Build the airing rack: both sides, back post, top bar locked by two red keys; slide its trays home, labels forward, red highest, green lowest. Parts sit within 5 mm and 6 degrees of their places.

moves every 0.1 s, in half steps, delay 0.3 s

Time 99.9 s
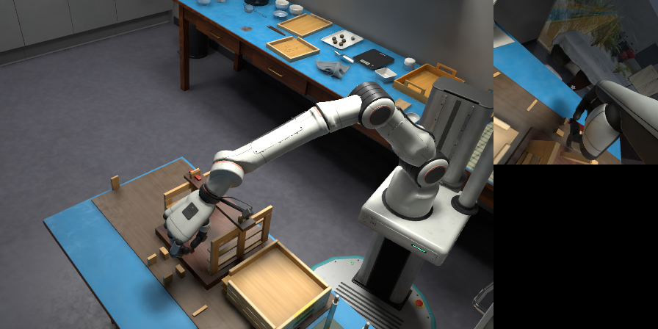C541 R484766463495598518422508437000t524551655i527578657m509561592r486557583l471557576e603662508

R601462518501502496500
R604478528
R602494534501502496500
R593516539
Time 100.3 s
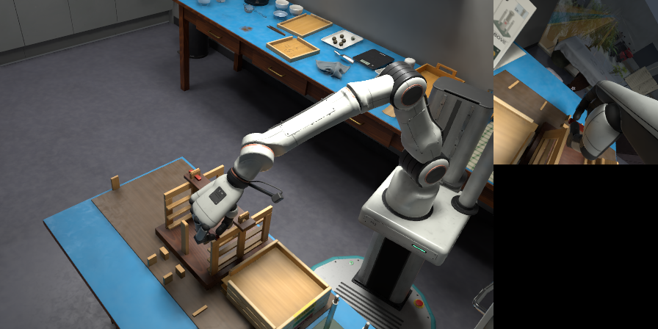C541 R504753464496598517422508438000t524551655i527578657m509561592r486557583l471557576e622649513

R574534541501502496500
R543542532
R518540523
R505524514
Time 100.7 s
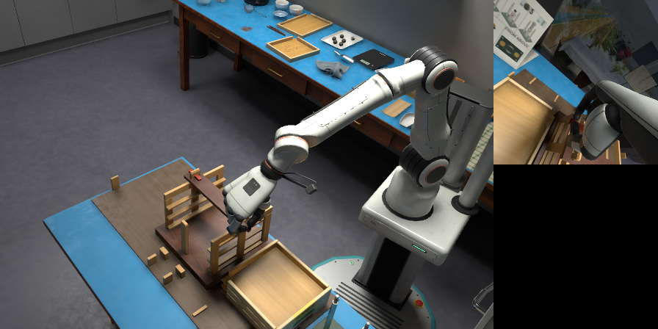C541 R524754472497598517421508439000t524551655i527578657m509561592r486557583l471557576e637643518

hold
R502498501
hold
hold
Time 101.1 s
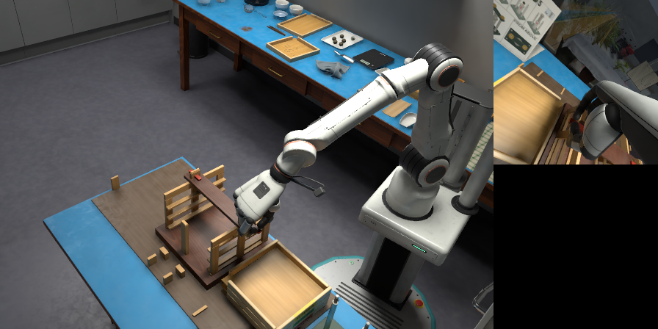C541 R528761476498598517421509440000t524551655i527578657m509561592r486557583l471557576e637643519

hold
R500500500
hold
hold
hold
